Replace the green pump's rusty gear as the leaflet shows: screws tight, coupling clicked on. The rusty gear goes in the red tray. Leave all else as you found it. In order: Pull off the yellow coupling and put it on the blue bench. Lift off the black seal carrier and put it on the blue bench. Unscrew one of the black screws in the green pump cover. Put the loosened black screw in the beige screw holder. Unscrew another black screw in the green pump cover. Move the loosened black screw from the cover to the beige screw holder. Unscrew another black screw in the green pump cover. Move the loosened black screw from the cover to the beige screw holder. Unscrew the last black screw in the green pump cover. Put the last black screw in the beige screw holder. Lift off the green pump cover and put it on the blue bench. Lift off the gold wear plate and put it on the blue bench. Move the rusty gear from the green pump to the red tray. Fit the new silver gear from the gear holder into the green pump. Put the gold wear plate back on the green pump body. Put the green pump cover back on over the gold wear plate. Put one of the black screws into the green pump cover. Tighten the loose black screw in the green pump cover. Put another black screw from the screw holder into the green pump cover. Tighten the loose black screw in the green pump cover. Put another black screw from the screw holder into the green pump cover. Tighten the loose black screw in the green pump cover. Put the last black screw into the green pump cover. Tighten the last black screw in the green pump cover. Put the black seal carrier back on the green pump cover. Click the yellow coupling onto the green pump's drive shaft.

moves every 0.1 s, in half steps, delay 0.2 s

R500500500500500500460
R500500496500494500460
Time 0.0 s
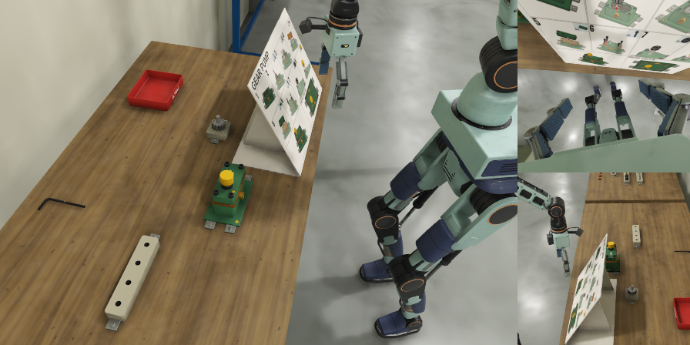C546 R554656479500600500488500599138e629541474

R500500488500486500460
R501500479500476500460
R500500472500468500460
R500500469500466500460
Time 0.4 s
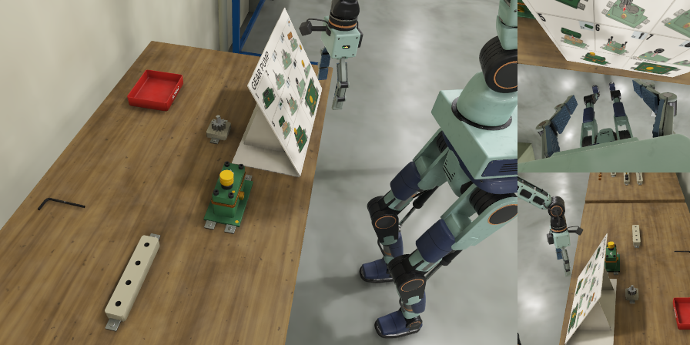C546 R554656477501600500478500598107e629541473

R500500469500464500460
R500500469500462500469
R501500468500462500500
R501500468500462500500
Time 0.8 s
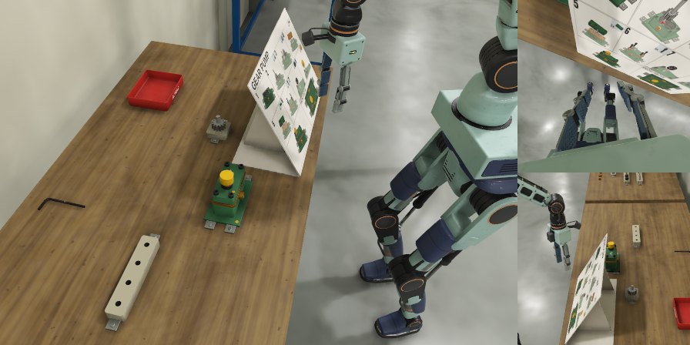C546 R554656470500600500452500588049e629541472

R501500471500462500500
R500500469500464500500
R501500468500464500500
R501500468500462500500
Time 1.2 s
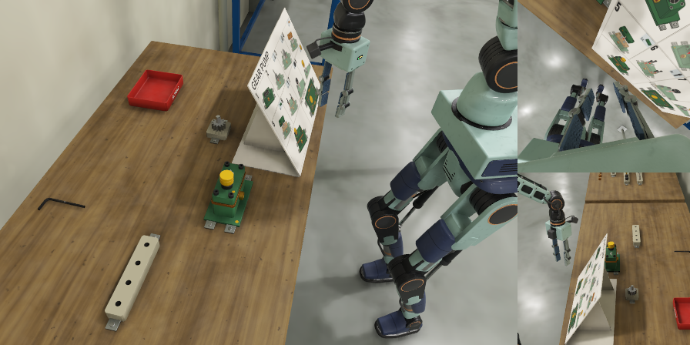C546 R554656463500600500429500571047e629541471

R501500471500464500500
R500500469500464500500
R500500469500464500500
R500500469498464499500
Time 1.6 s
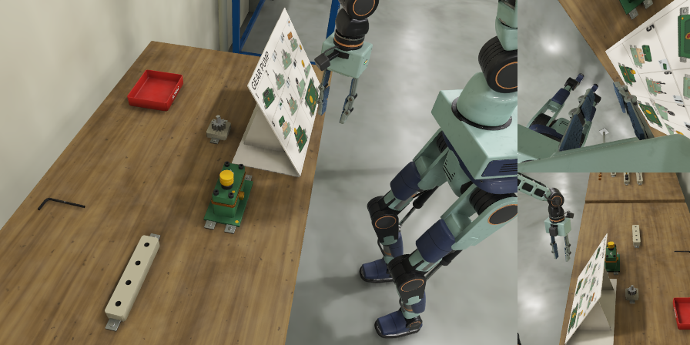C546 R554656455500600501410500545047e628541470

R501500468498462499500
R501502468499462502500
R501502468499462502500
R501504471500464500500
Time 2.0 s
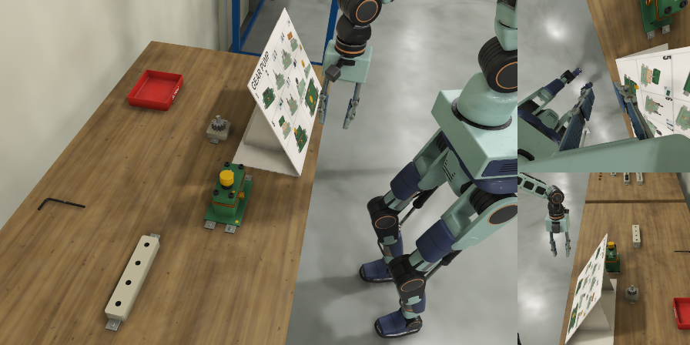C546 R554656449500600500402500521047e627542470

R500508472500466500500
R499510478500470500500
R499512486500476500500
R500510493500486500500
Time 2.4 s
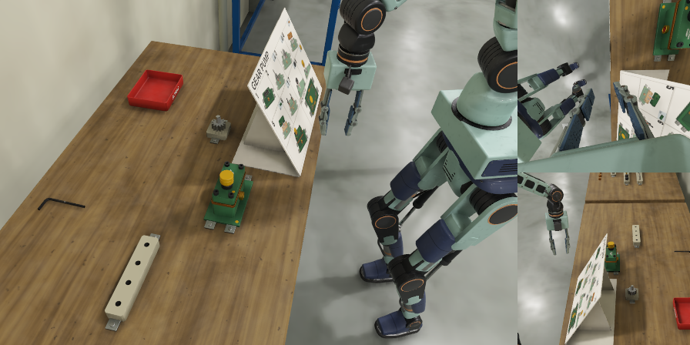C546 R554658443500600500400500492047e625542469

hold
hold
hold
B501501499
B504505497
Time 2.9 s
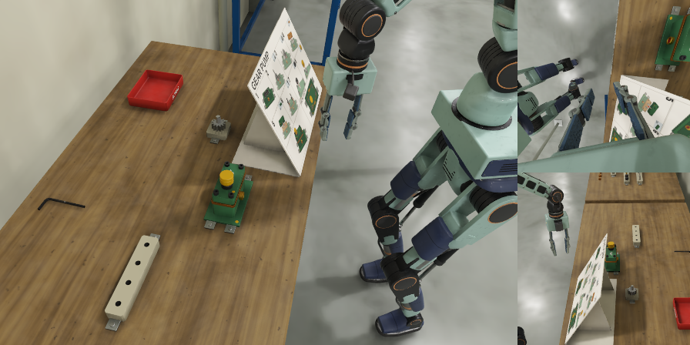C546 R554659442500600500401500488047e624543469

B509509493
R499500497 B513514489
B517518486
B521522483
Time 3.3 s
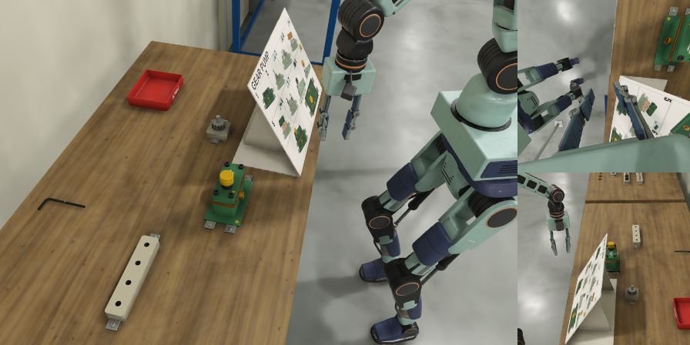C546 R551659441500600500400500490047e621543466

B524526480
B527529478
B530531476
B532533475
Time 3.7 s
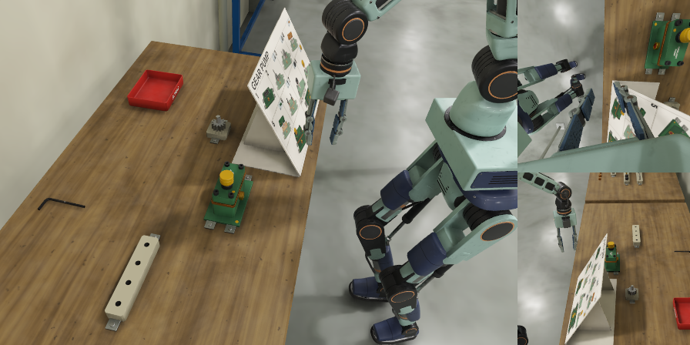C546 R542659436500600500400500495047e612543456

B533535474
B534536472
B534535472
B534535473
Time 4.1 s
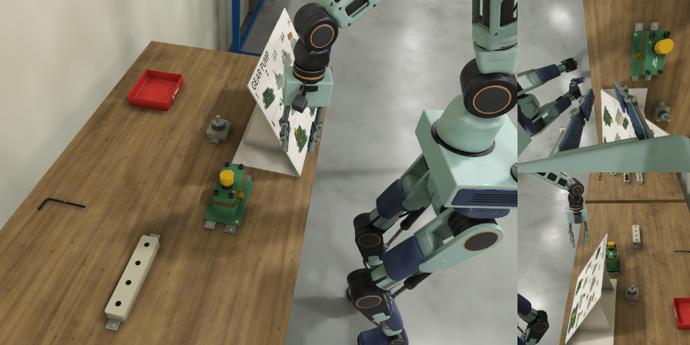C546 R527659429500600500400500503047e598543443

B534535473
B533534474
B530532475
B527529478
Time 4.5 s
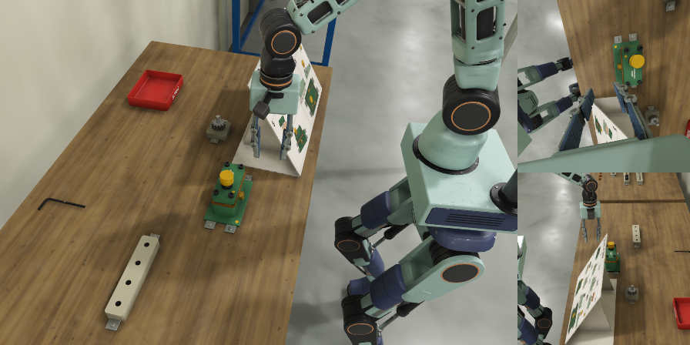C546 R511659423500600500401500512047e583543432

B525526480
B522523482
B518519485
B514515488
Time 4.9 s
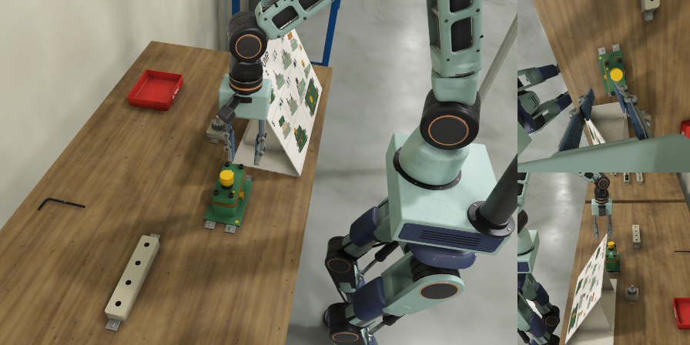C546 R496659420500600500402500519047e571543424

B510511492
B506507495
hold
hold
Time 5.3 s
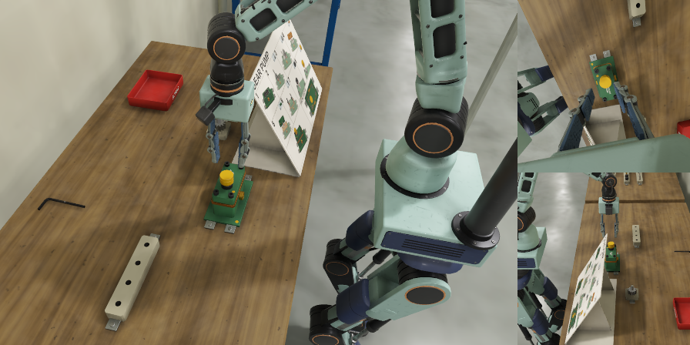C546 R491659419500600500402500521047e565543421

R502522501
R500544500
R500554500500502500500
R500552500
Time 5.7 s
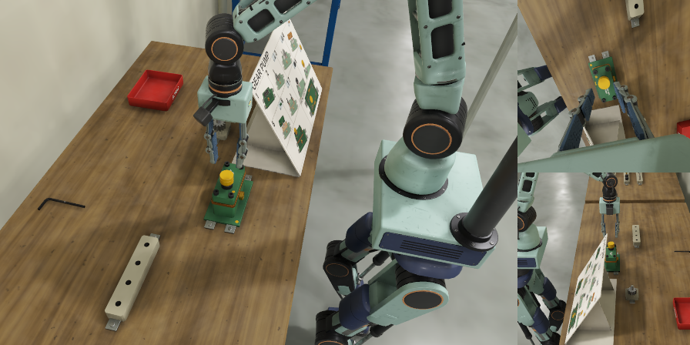C546 R491664419500600500402500522047e563544422

R500540500
R500528500
R502514501499500502500
hold
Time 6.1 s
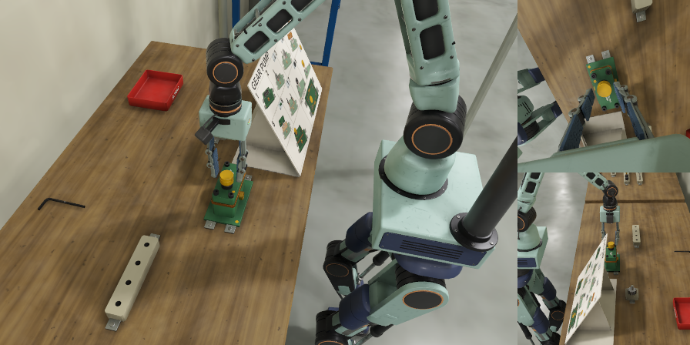C546 R491673419500600500403500523047e557546423

hold
hold
hold
hold
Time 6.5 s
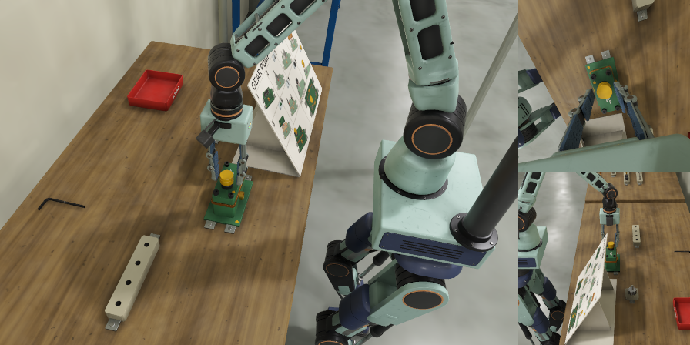C546 R491674419500600500403500523047e558546424

R500500500500500500460
R500500500500500500460
R500500500500500500460
R500500500500500500460
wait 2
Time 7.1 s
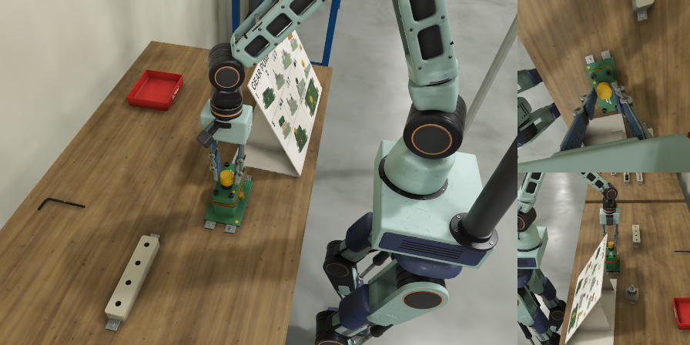C546 R491673419499600500403499523032e558546424

hold
hold
R503494499
R503482499
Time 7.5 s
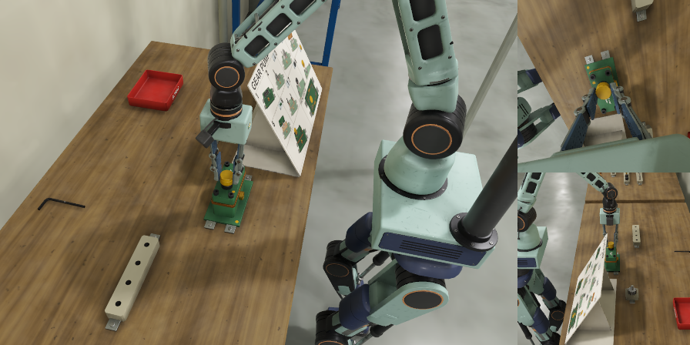C546 R491673419499600500403499523031e558546424

R503470499
R503462499
R506466490
R510472471
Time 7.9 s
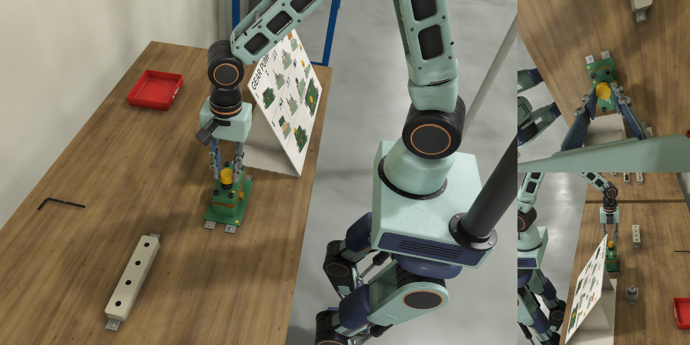C546 R491670419500600500403500523031e561545423

R520480447
R529490424
R534498413
R535500411
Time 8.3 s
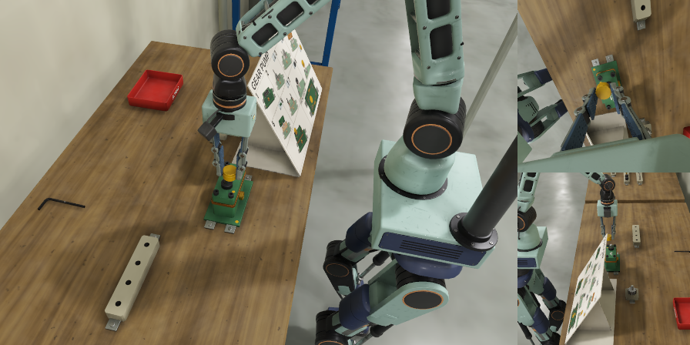C546 R494664410499600500403499523031e566542418

R534510413
R531528421498500499500
R528552435
R517574456
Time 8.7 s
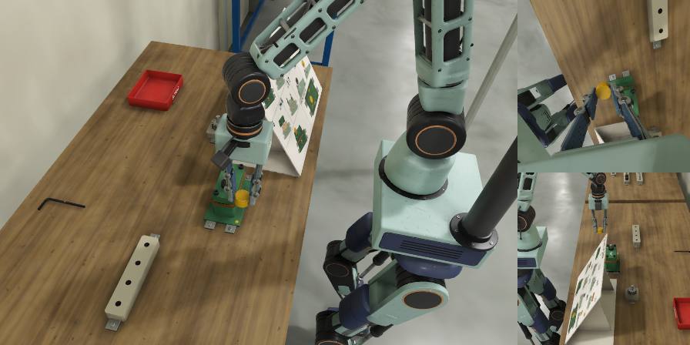C546 R502666391499600501403499523031e567542413

R508586475
R505590484
R504580493
R502566497
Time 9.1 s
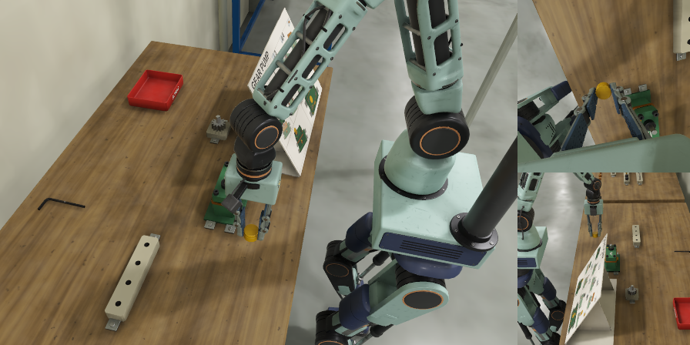C546 R505683382500600500403500523031e553548411

R501548498
R500530500
R502514501500500500500
R502506501
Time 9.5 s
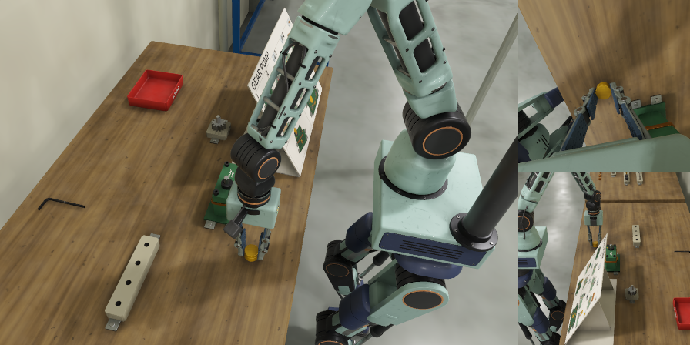C546 R505697382500600500403500523031e544553408

hold
hold
R500500500
hold
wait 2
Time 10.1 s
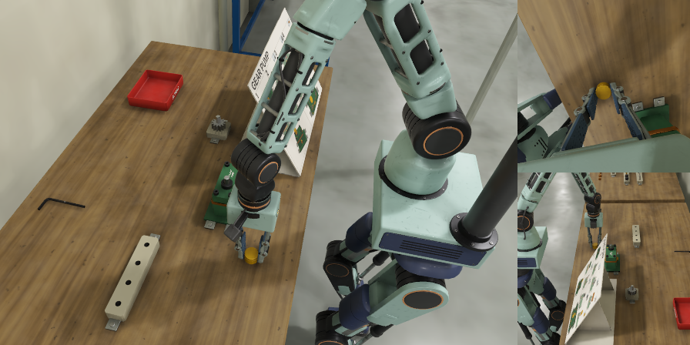C546 R505697382500600500403500523031e544553408

R500500500500500500512
hold
hold
hold
R500492500
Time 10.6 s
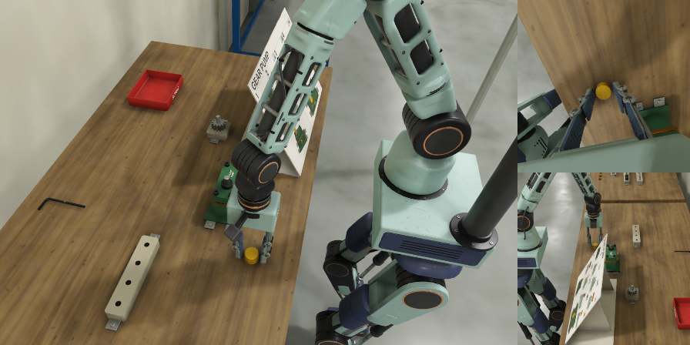C546 R505697382500600500403500523043e544553408

R500474500
R499452502
R496428507
R492414514
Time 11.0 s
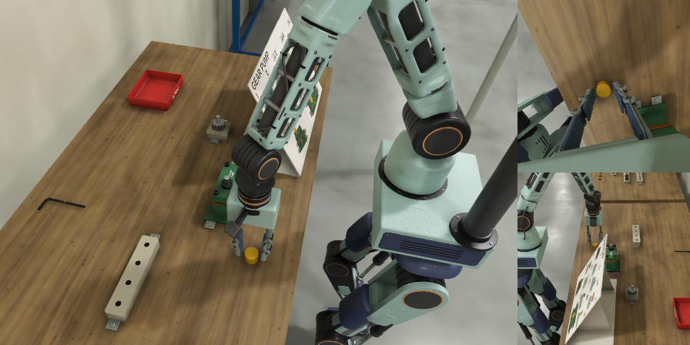C546 R505689382500600500403500523043e548550410

R489410526
R481422542
R473446563
R467470578
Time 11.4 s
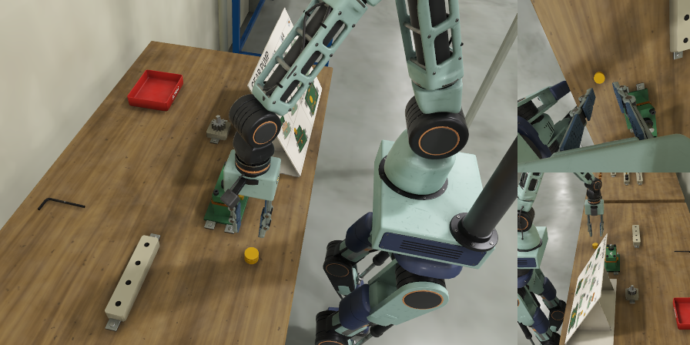C546 R503673387500600500403500523043e562543414

R465488589
R463498588
R466502584
R470504573
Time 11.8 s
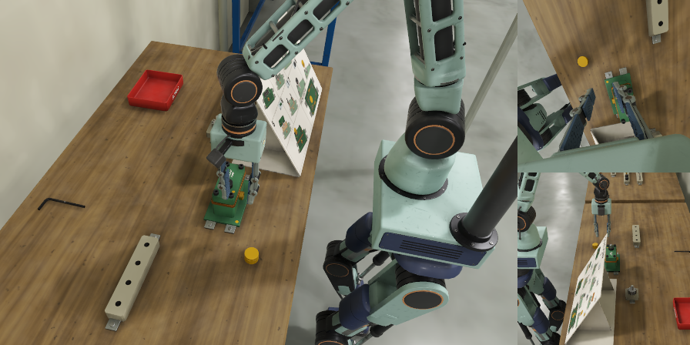C546 R495669408501600499403501523043e563544419

R479504555
R486506536
R493504515
hold
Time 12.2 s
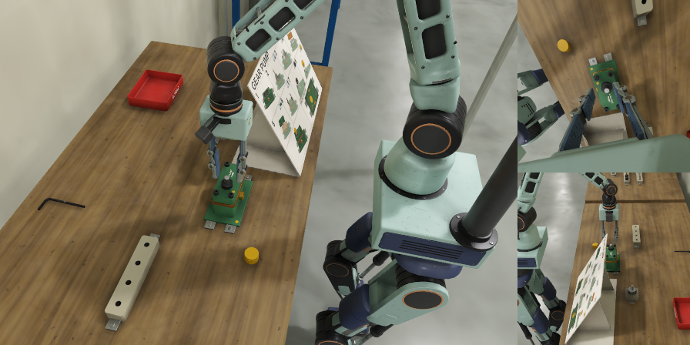C546 R490670419501600499403501523043e559545424

hold
hold
R500520500
R502540501
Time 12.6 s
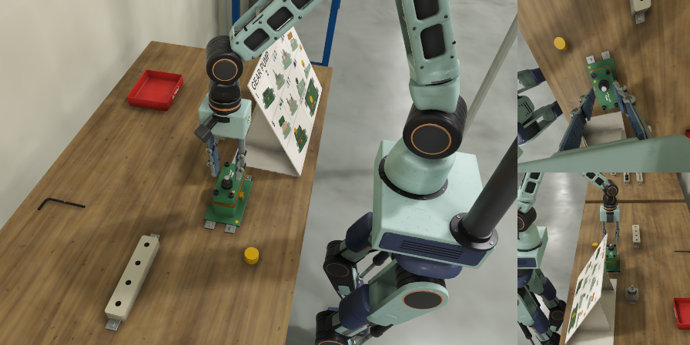C546 R490670419500600500403500523043e559545424

R500542500
R500530500
R500514500
hold
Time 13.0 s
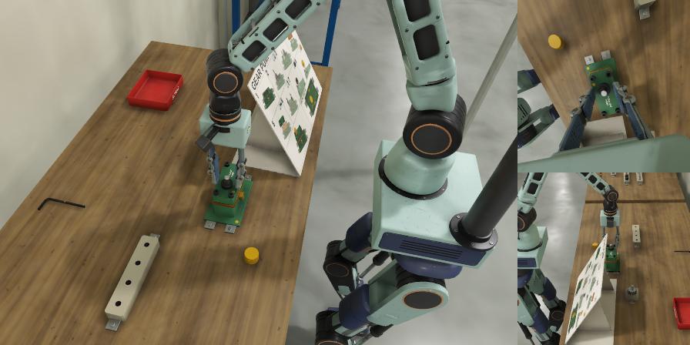C546 R491678419501600500403501523043e554548425

hold
R500500500500500500460
R500500500500500500460
R500500500500500500460
R500500500500500500465
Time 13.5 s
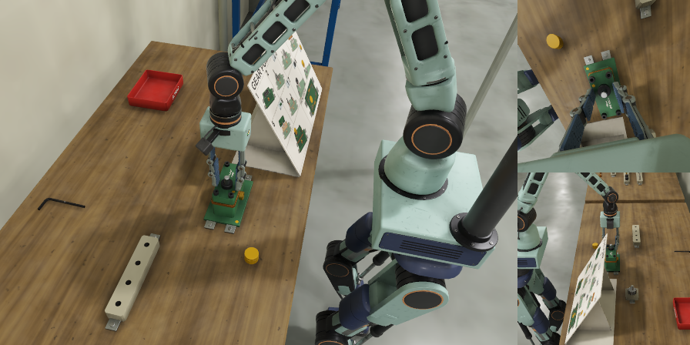C546 R491678419500600500403500523029e554548425

hold
hold
R500496500
R500480500
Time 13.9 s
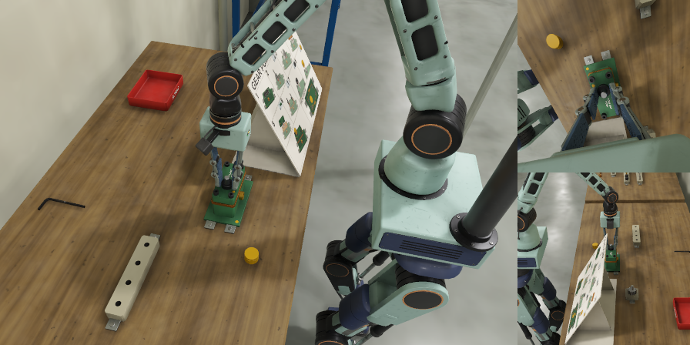C546 R491678419500600500403500523027e554548425

R500464500
R500456500
R500454496
R494462471
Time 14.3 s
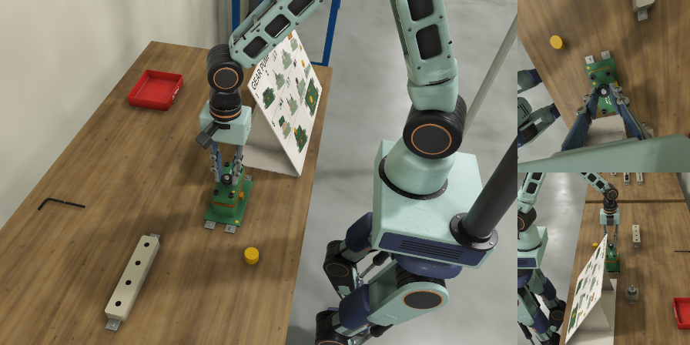C546 R490671419500600500403500523027e558546424

R487472441
R480486418
R480500409
R479516410
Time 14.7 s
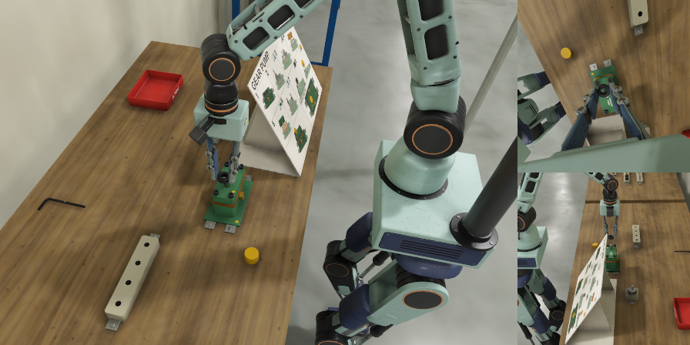C546 R488665407500600500403500522027e559545420

R481532419
R488560439
R490582462
R496592479
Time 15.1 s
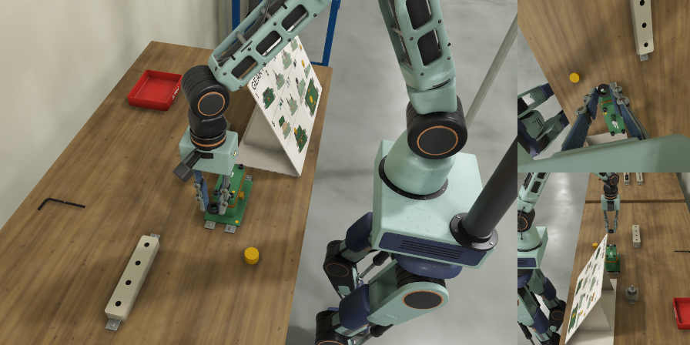C546 R484673390501600501403501523027e549550416

R498588487
R499578495
R499560497
R502540501
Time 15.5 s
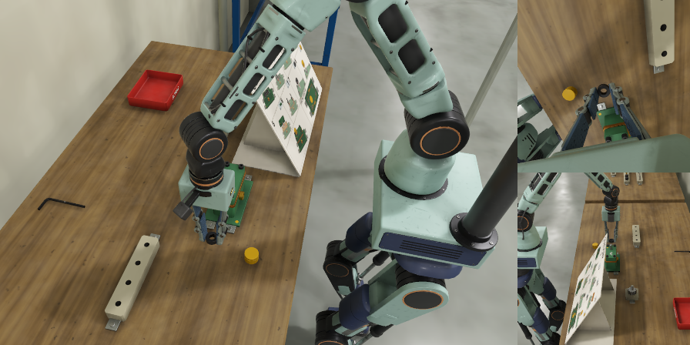C546 R483692387501600500403501522027e537558413

R502522501
R502510501
hold
hold
